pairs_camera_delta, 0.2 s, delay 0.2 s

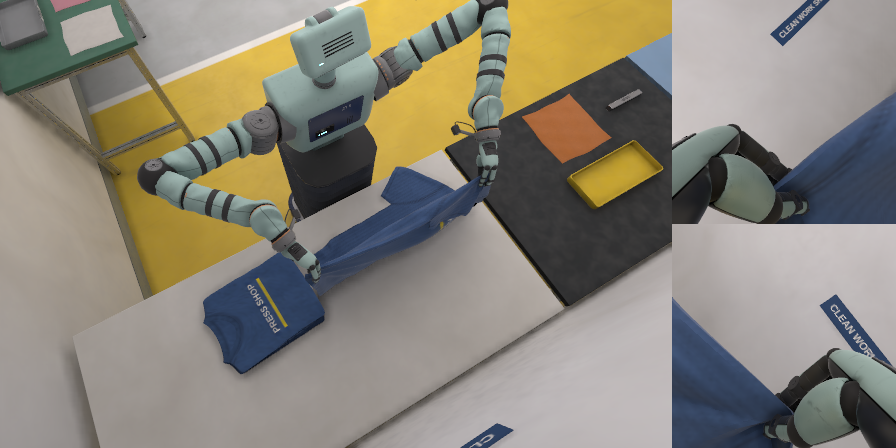R -51 136 921, 28 70 65, 65 36 -67, 0, tips 10 31 105, 18 39 104, 3 39 105. L 419 -118 1014, 7 76 65, -8 -64 76, 0, tips 13 -29 105, 18 -41 105, 4 -40 106. Base. Camera 2051, -3 -36 -93

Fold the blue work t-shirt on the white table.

R: position x=-27 y=-60 z=-29 rotation rx=+0.2 ry=-1.5 rz=-4.3 thumb thumb_x=+7 thumb_y=+33 thumb_z=-17 index index_x=-4 index_y=-20 index_z=-12 middle middle_x=+2 middle_y=-11 middle_z=-6 | L: position x=-28 y=-63 z=-27 rotation rx=+0.5 ry=+0.9 rz=+3.3 thumb thumb_x=+4 thumb_y=-35 thumb_z=-18 index index_x=-3 index_y=+21 index_z=-12 middle middle_x=+2 middle_y=+12 middle_z=-8 | base forward=+0 left=+0 turn_left=+0.0
